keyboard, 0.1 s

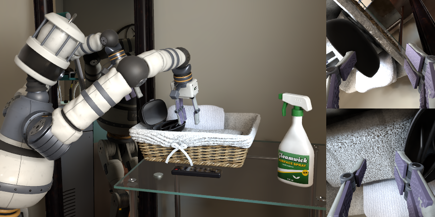R 83 336 1401, 13 97 22, -85 0 53, 46. L -119 263 1520, 36 93 -2, -46 20 87, 78. Camera 1313, -1 21 98, 100 3 0

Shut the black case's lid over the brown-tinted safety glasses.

R> f8 L> d5 f10 s2 x36
